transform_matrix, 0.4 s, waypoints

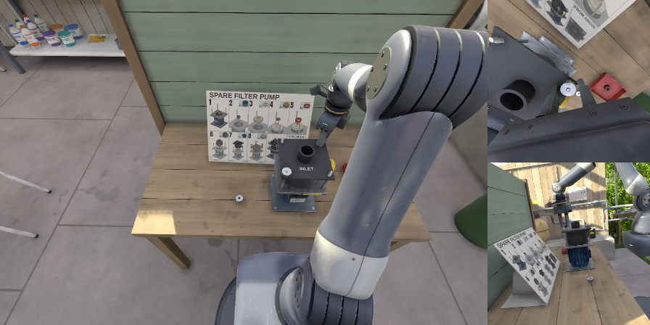R 518 -87 253, -2 0 -100, 82 -57 -2, 36. Base. Camera 14 156 799, 59 2 -81, 4 -100 0
matrix: 0.573 0.820 -0.015 0.518 0.820 -0.573 0.005 -0.087 -0.005 -0.015 -1.000 0.253; gripper: 0.036
base: 0.000 0.000 0.000

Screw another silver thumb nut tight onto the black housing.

matrix: -0.344 0.939 -0.016 0.519 0.939 0.344 0.004 -0.087 0.009 -0.014 -1.000 0.254
base: 0.000 0.000 0.001
